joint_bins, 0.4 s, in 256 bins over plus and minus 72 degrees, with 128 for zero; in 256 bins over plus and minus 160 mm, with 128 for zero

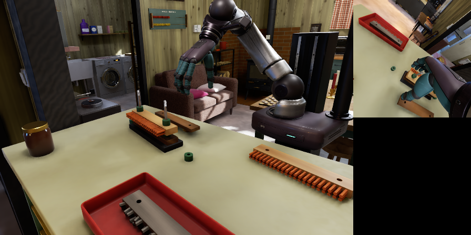R joints 86 43 113 105 -58 62 33, 491 -38 1143, 0 0 -100, 100 5 0, 85, tips 15 -4 124, 21 96 126, 4 96 126, -13 97 122, -28 96 107. Torso joints 655. Base. Camera 916 449 1294, -54 -77 -35, -81 59 -4

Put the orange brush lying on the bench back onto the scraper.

121 114 135 138 131 123 150 224 128 128 128 128 128 128 128 128 128 128 128 128 128 128 128 128 128 128 128
